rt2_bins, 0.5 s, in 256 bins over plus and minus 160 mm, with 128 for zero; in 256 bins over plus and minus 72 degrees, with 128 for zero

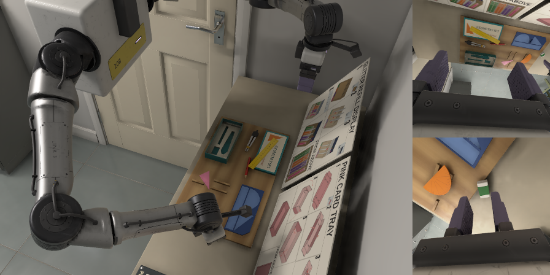R 474 -309 68, 1 27 -96, 70 -69 -19, 31. L 606 84 350, 0 0 -100, 0 -100 0, 94. Base. Camera 663 -805 1048, -25 61 -75, 93 37 -1

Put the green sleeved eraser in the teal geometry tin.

0 128 129 108 128 128 128 171 128 128 128 128 128 128 0 128 128 128
